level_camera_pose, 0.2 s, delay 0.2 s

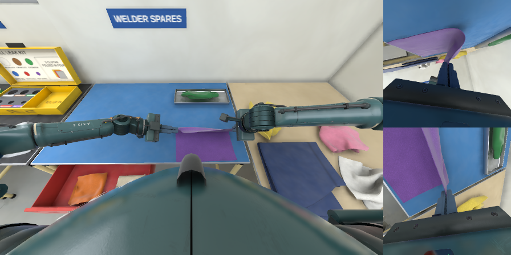R 190 439 340, -1 87 50, 0 -50 87, 2. L -74 450 340, 88 43 20, 0 -42 91, 2. Base. Head 0 52. Camera 1336, 0 78 62, 100 0 0
R547610335499587550500450587002 L482613335588543520500458591002 B500500500 E500500

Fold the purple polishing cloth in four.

R548614326500582557500443582000 L482616326587543523499455589003
